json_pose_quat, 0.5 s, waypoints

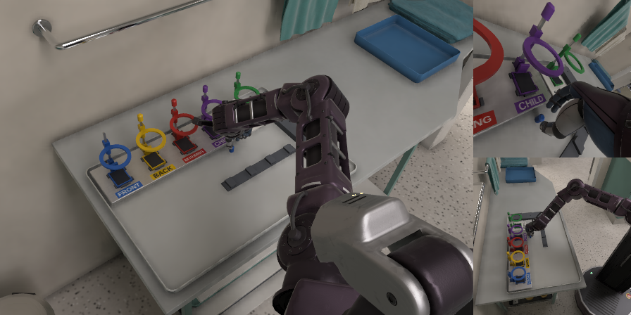R 238 -667 805, 0 0 -100, -26 -97 0, 24, tips 13 21 104, 19 58 105, 6 57 105, -9 34 55, -18 33 50. Base. Camera 185 149 1684, 3 -65 -76, -99 -12 7
{"arm": {"position": [0.238, -0.667, 0.805], "rotation": [0.002, 0.991, -0.130, -0.001], "gripper": 0.024, "thumb": [0.013, 0.021, 0.104], "index": [0.019, 0.058, 0.105], "middle": [0.006, 0.057, 0.105], "ring": [-0.009, 0.034, 0.055], "little": [-0.018, 0.033, 0.050]}, "base": [0.000, 0.000, 0.000]}

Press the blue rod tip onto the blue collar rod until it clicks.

{"arm": {"position": [0.239, -0.667, 0.806], "rotation": [0.001, 0.992, -0.128, -0.001], "thumb": [0.013, 0.021, 0.105], "middle": [0.005, 0.058, 0.105]}}
